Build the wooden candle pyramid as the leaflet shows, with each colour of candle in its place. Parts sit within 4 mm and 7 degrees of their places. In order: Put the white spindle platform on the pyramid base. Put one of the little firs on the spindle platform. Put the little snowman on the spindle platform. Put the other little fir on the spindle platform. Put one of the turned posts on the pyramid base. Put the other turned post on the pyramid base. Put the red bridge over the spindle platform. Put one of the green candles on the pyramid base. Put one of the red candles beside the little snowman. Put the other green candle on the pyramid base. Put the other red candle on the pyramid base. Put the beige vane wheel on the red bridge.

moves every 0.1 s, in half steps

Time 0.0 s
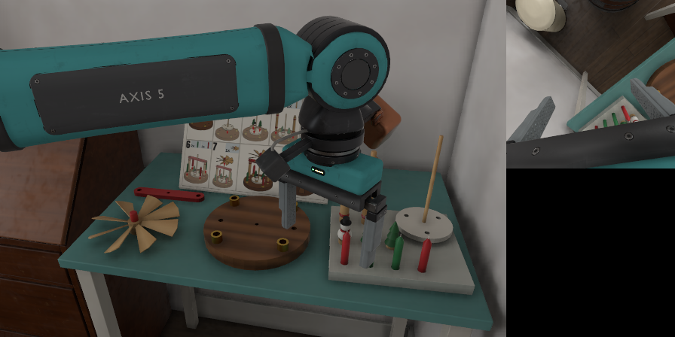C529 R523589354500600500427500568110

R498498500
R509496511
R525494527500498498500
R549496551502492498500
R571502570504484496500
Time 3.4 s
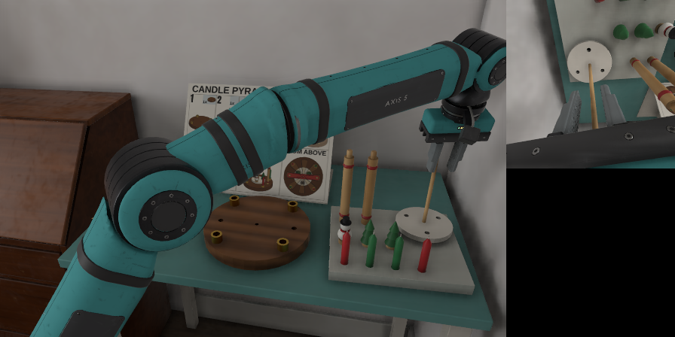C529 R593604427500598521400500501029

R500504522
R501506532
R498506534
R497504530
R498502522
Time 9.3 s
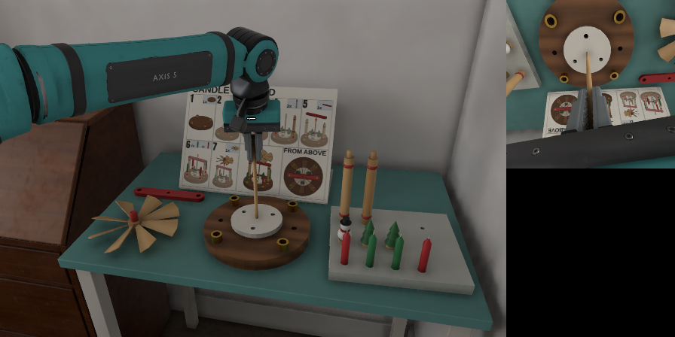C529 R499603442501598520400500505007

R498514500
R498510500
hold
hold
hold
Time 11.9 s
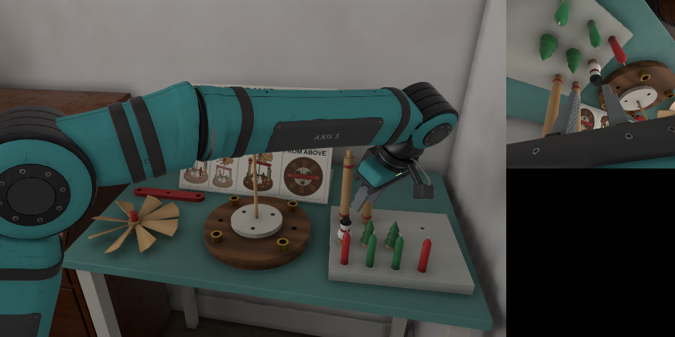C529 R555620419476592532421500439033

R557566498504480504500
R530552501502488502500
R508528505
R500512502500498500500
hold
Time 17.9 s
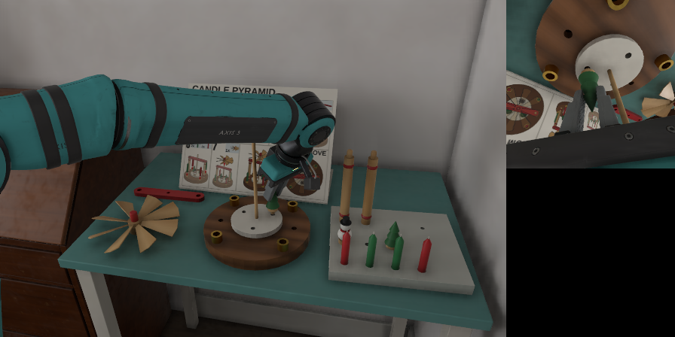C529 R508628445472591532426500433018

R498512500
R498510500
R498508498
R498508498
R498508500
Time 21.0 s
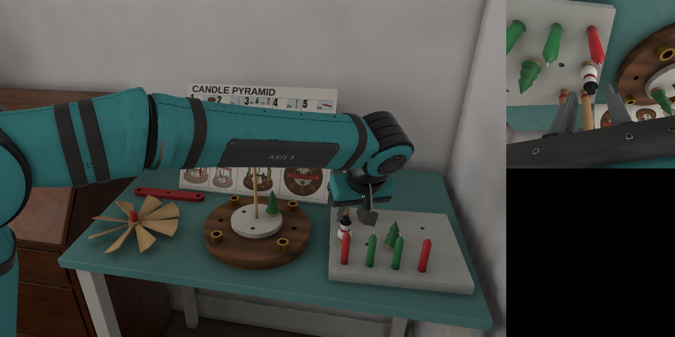C529 R547628421495591542401500487038

hold
hold
R498508504
R495520510
R495528514
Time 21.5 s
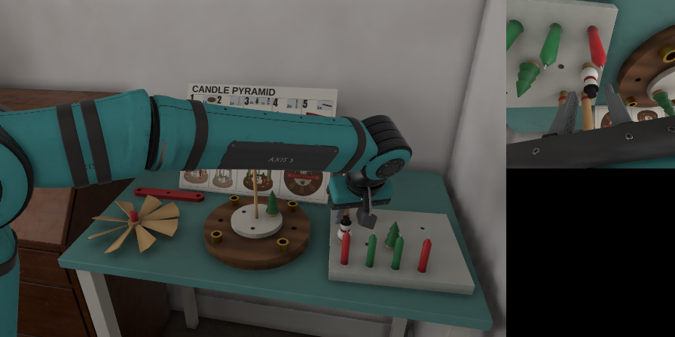C529 R547630422495591542401500487038

R495528514
R497522512
R497516510
R497510506
R496504504500500500462
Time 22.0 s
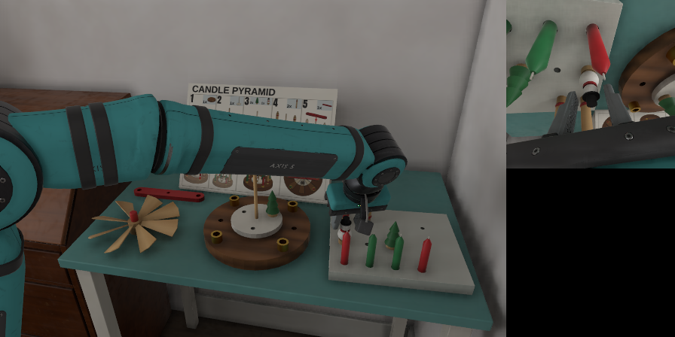C529 R547635424495591542401500487034

hold
R498498500
R498498500
R498496500
R498482500
R496468500500502500500
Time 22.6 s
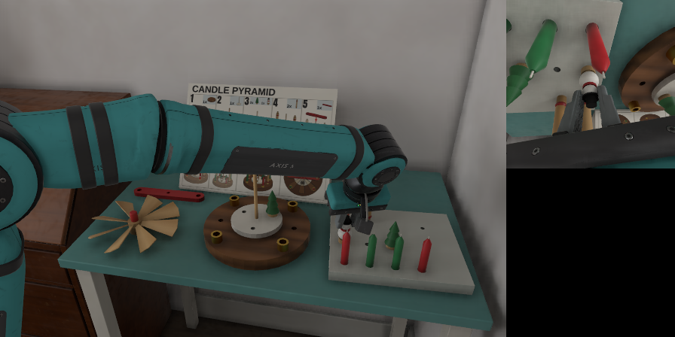C529 R547634425495591542401500487021

R486462501500508500500
R472466503500516500500
R443470508500534500500
R416470511500552500500
R394468513500566498500
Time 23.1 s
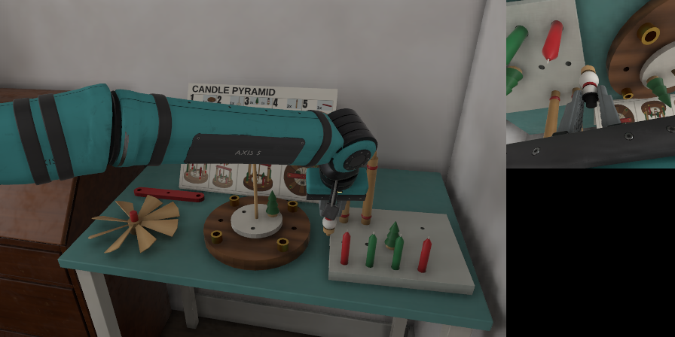C529 R536627426504591542401499512021

R384468514500572498500
R380470512502574498500
R380472512502576498500
R385478508502574498500
R391484507500574498500
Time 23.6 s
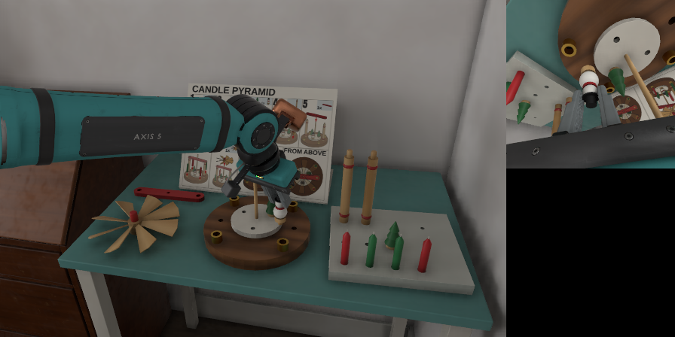C529 R510622429528590533423500564021

R406494512500570500500
R426504518500566502500
R454516517500550502500
R475524511500530502500
R489520505
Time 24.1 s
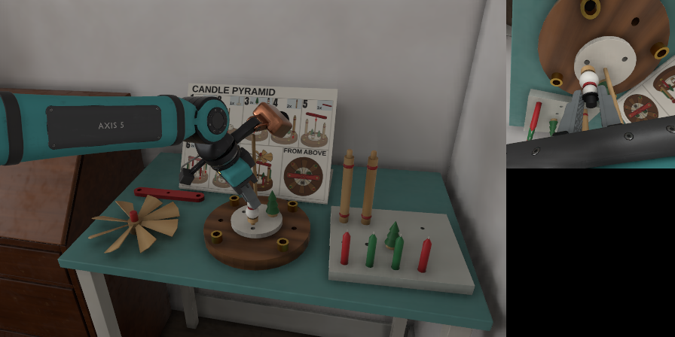C529 R498624432537591519454500589021

hold
hold
R500498498
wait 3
R498498498
R498502496
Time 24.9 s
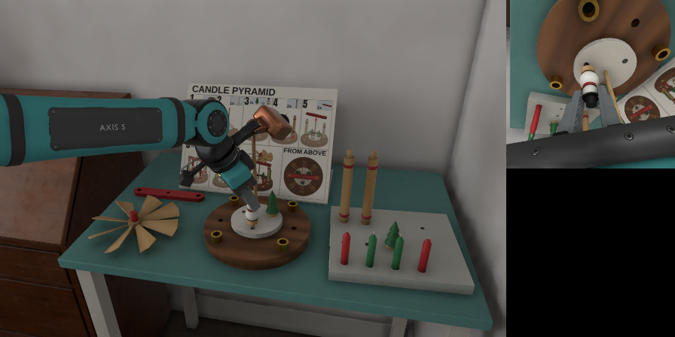C529 R498625432537591519454500589021

R498506496
R498510498
R498510498
R498510498
R500510498
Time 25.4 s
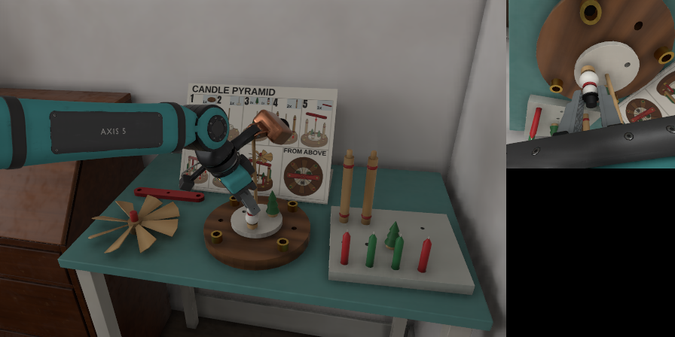C529 R497628432537591519454500589021

R500510500
R500506500
R498504500
hold
hold
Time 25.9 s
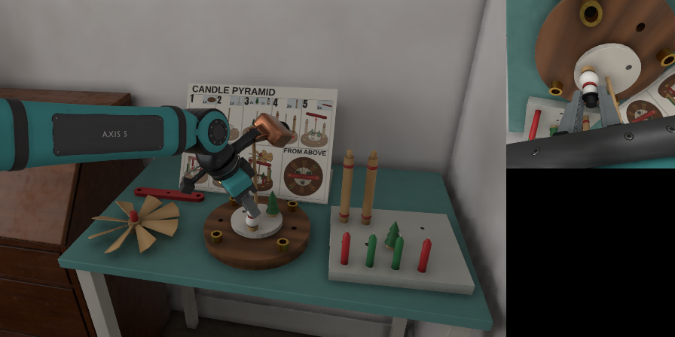C529 R498629432538591519454500589021

hold
R498500498500500500510
hold
hold
hold
R496486498
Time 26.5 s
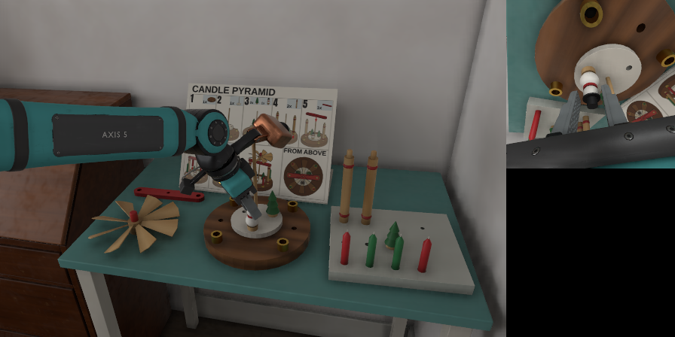C529 R498630432538591519454500589031

R491470493
R495452485500502500500
R510442477
R540446466500504498500
R573462455500506498500
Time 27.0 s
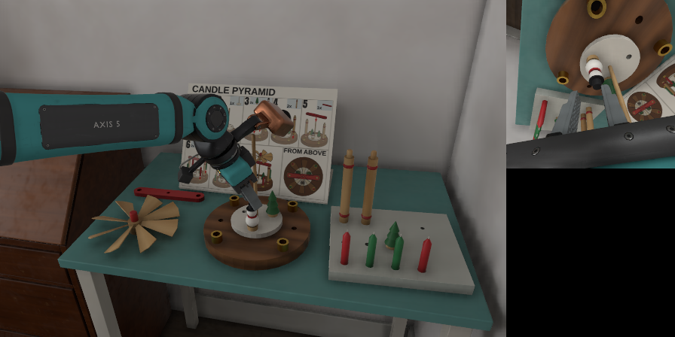C529 R499621428538591519455500589031

R599480454500510498503
R616494464500512500500
R623502477500514498500
R628506485500514500500
R628508489500514498500
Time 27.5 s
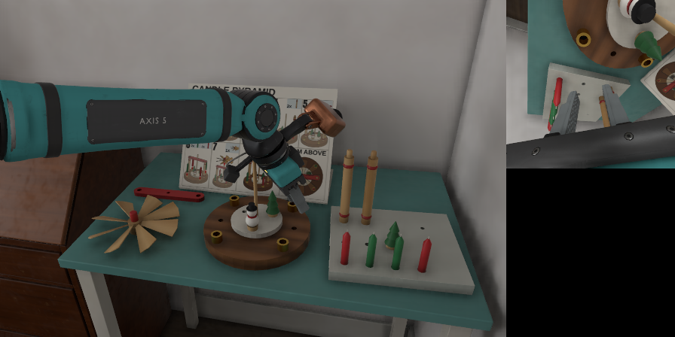C529 R524619421539591516463500593034

R628510491500514500500
R626514491498514498500
R626516491498516500500
R624518491500514498500
R618522490500514498500
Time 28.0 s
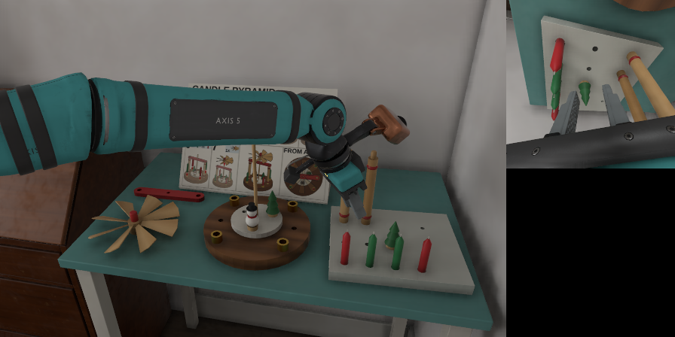C529 R553623419540591511474500597034

R599528492500510498500
R571532495500508498500
R540526498
R516514500
hold
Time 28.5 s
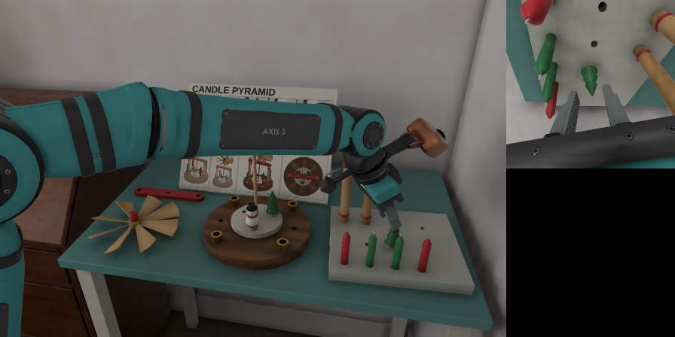C529 R568629418541591509479500598034

hold
hold
R502510502
R508522503
R512532503
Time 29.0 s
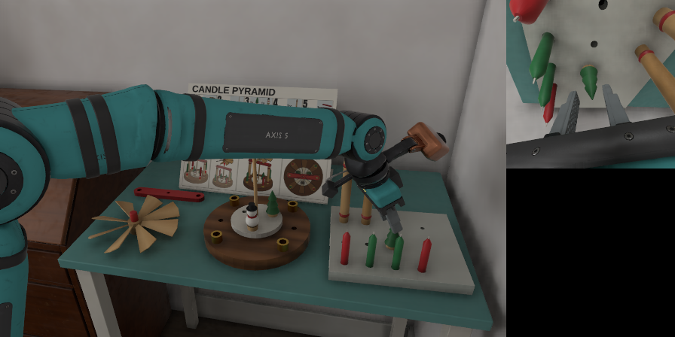C529 R570632419542591509479500598034

R514532503
R510524503
R508518501
R504510500
R502504500
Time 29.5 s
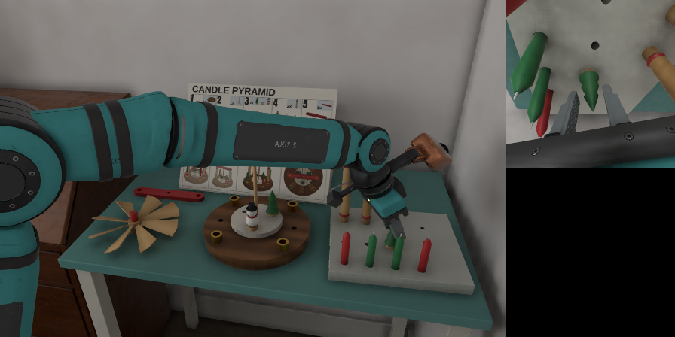C529 R572637419542591509479500598034

hold
R498498500500500500465
hold
hold
hold
R498494500
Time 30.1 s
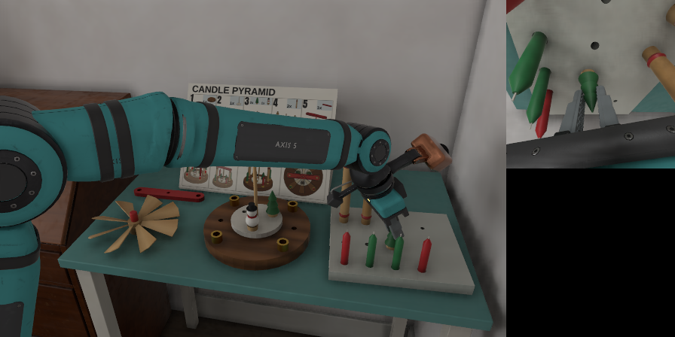C529 R572637419541591509479500598018

R498480500
R494464499
R480452500
R460448502
R429444503
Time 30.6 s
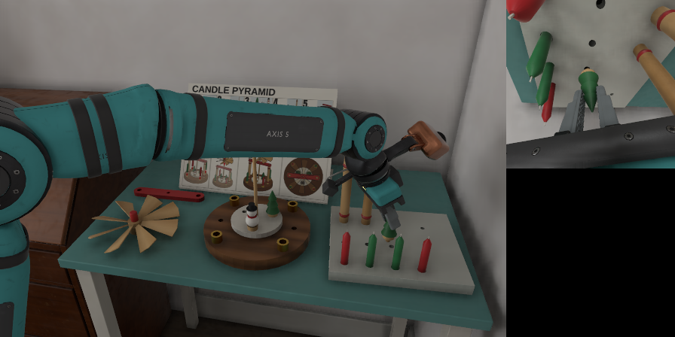C529 R568630419542591509479500598018

R401442502498498500500
R381444504
R375444503500498502500
R375448505500498502500
R375450503
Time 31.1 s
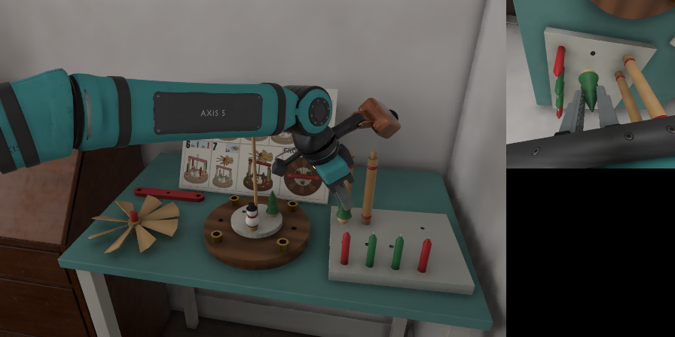C529 R542618420542591509478500598018

R375452505
R375452505502498502500
R373454507
R372456511
R371466521
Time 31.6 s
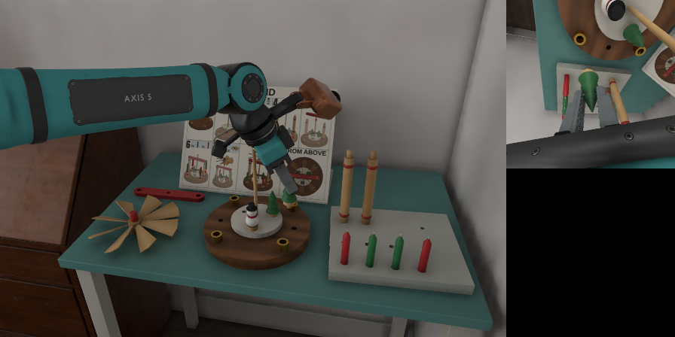C529 R514608422541591510477500597018

R374476533
R382496550500500502500
R395516566500502502500
R417540582
R442558593500502502500
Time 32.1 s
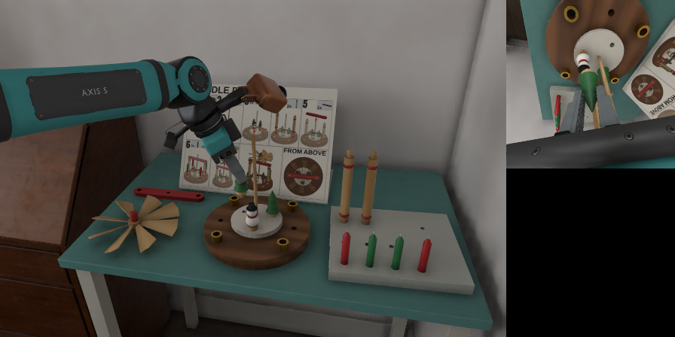C529 R491610435541591509478500598018

R479572590500502502500
R510578577500502500500
R521574550
R518562524
R507536507502500498500
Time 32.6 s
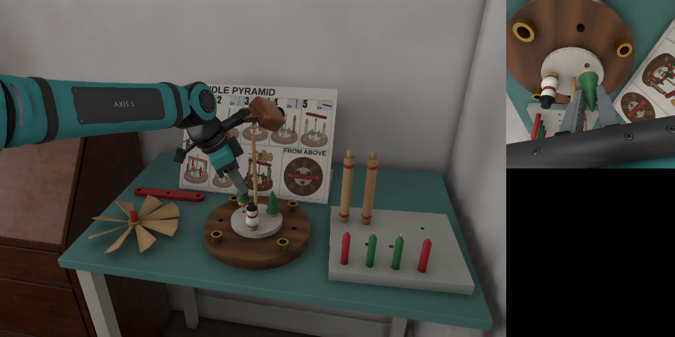C529 R492626448541591508479501598018

hold
hold
hold
R500500498
R500502498
R498506498
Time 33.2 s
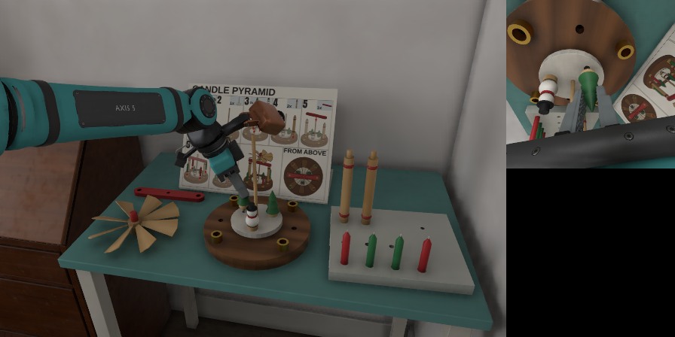C529 R493628448541591509479500598018

R498510498
R498512498
R500510498
R500510498
R498510498
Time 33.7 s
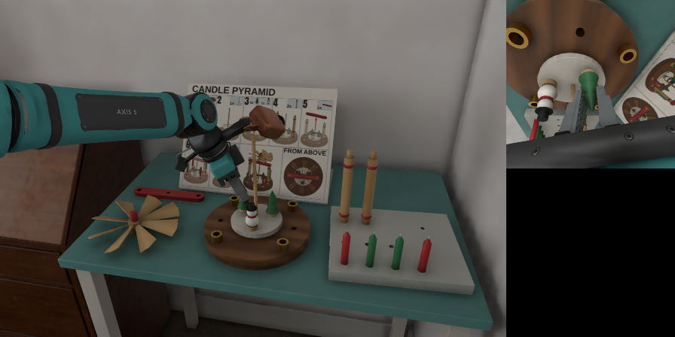C529 R493631448541591509479500598018

R498508498
R498504498
hold
hold
R500500498500500500510
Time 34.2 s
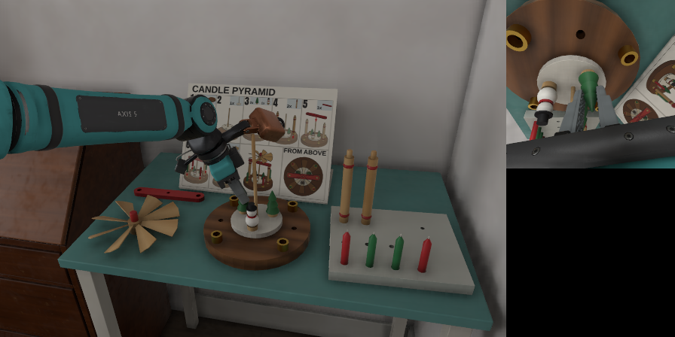C529 R492632448541591509479500598022

hold
R498496498
R490476499
R486450501500502502500
R487418513500506504500
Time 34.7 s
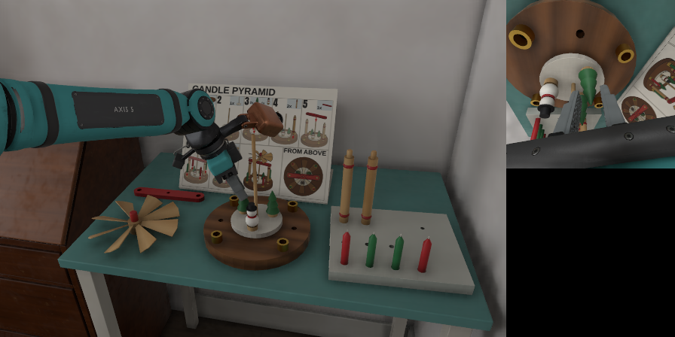C529 R491627448541591508480500598028

R498396524499510506500
R519384532499516510500
R541386534499520512512
R570402527498520516500
R593422516498520518500
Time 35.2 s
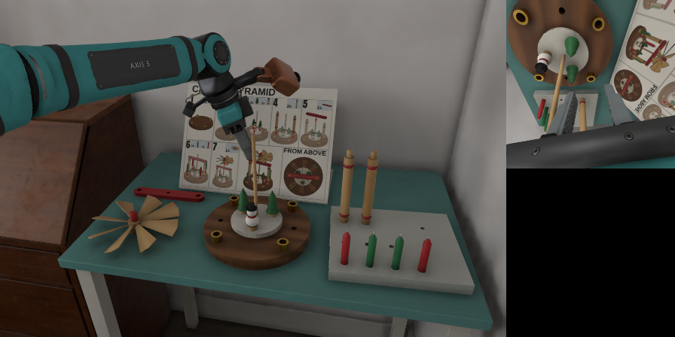C529 R499604455533594503492500600040

R614442502498518518500
R623456493498516518500
R627466481500516518500
R627474473500516518500
R628480467500516518500
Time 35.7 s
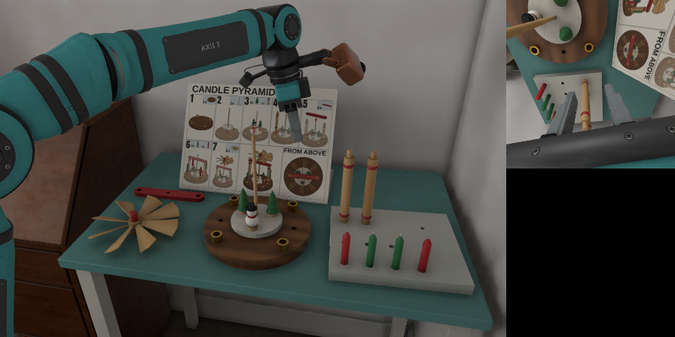C529 R526595453519598499505500600040

R626484465502516518500
R625490461502516518500
R623496458502516516500
R617504458502516516500
R607510461502516516500
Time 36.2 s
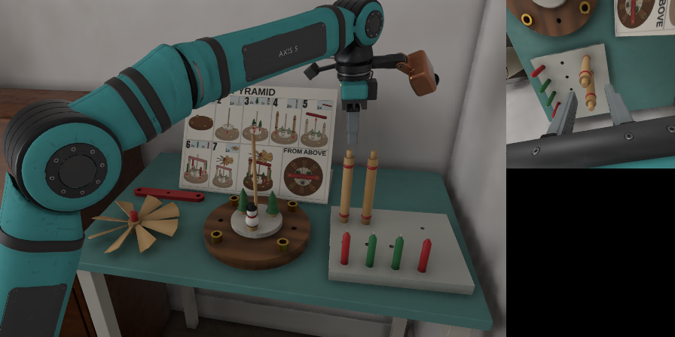C529 R554594444505600499518500598040

R578518468501512512500
R546524481501508506500
R517518490
hold
hold
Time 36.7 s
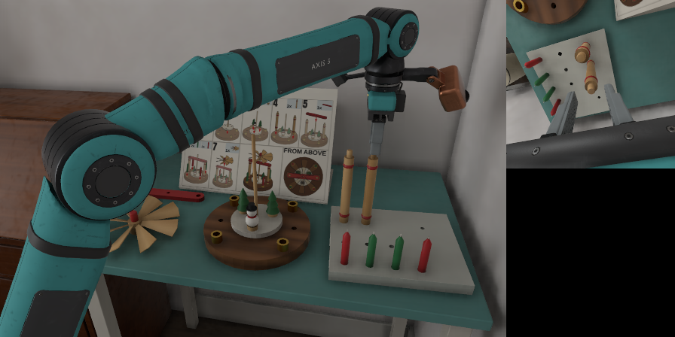C529 R563598441500600500523500597040

hold
hold
hold
R498496502
R496496502
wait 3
R498516500
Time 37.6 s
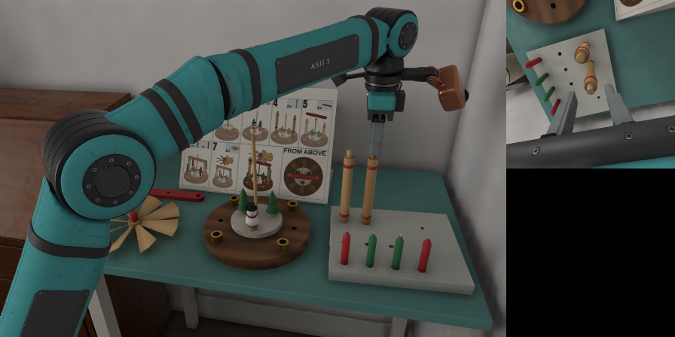C529 R563598441500600500523500597040

R498536500
R498552500
R496552500
R496544500
R496530500
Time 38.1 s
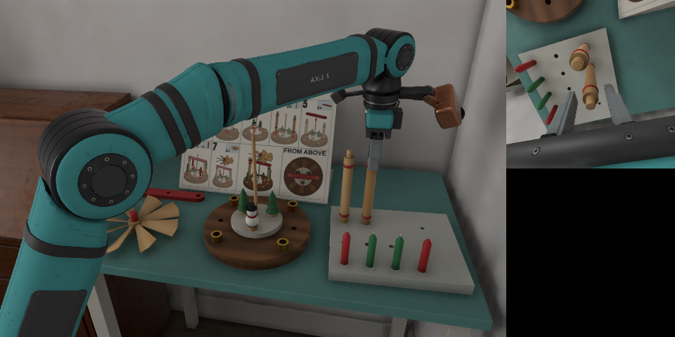C529 R563608441500600500523500597040

R498518500500500500500
R498508500
hold
hold
R496498500500500500460
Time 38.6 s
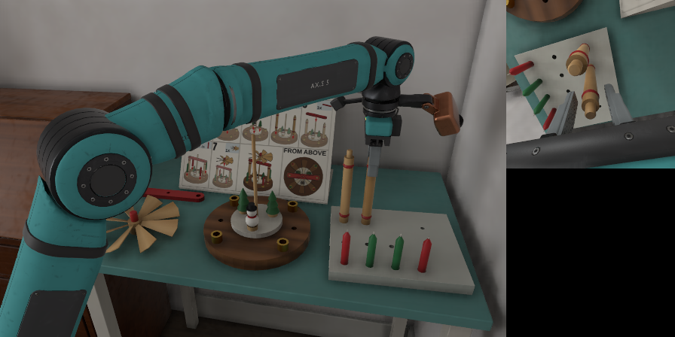C529 R563611441500600500523500597040

hold
hold
R498496500
R498494500
R498480500
